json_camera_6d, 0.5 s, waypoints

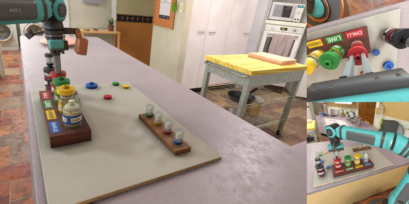R -382 -131 900, -7 91 41, -48 -39 79, 20. Camera 432, 9 -91 -40
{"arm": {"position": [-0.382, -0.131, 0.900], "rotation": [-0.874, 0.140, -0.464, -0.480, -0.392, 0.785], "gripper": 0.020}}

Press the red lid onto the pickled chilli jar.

{"arm": {"position": [-0.383, -0.123, 0.902], "rotation": [-0.871, 0.122, -0.476, -0.483, -0.388, 0.785], "gripper": 0.000}}
